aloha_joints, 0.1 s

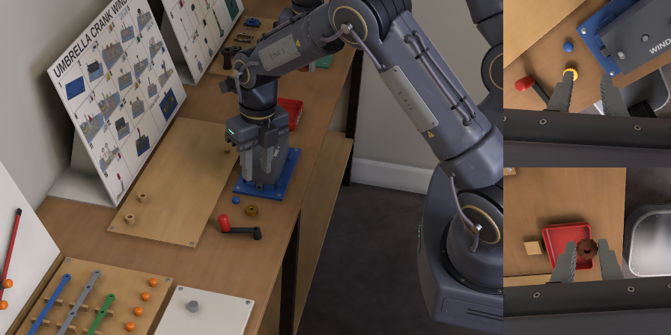R joints 18 32 5 89 -27 56 -91, 494 -353 110, 0 0 -100, -100 -3 0, 26. L joints -31 54 -10 85 -14 51 -4, 495 0 73, 0 0 -100, -62 -79 0, 33. Torso joints 464. Base. Camera 147 1218 1010, 23 -77 -59, -96 -29 1
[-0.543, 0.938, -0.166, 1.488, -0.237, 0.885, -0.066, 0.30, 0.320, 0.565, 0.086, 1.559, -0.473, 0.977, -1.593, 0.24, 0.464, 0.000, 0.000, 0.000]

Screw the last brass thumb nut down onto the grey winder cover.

[-0.580, 0.932, -0.284, 1.529, -0.128, 0.842, 0.256, 0.30, 0.320, 0.564, 0.086, 1.558, -0.473, 0.978, -1.593, 0.15, 0.463, 0.000, 0.000, 0.000]
